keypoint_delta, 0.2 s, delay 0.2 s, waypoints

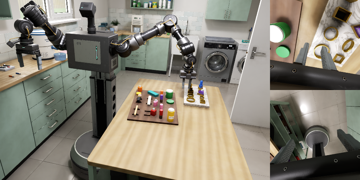R -561 341 1065, 0 100 0, -96 0 29, 110. L 395 558 1364, 1 100 1, 100 -1 -9, 32. Base. Camera 665, 1 40 92, 100 -3 0

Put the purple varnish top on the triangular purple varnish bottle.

R500500500 L398500460499500502499500496 B500500501
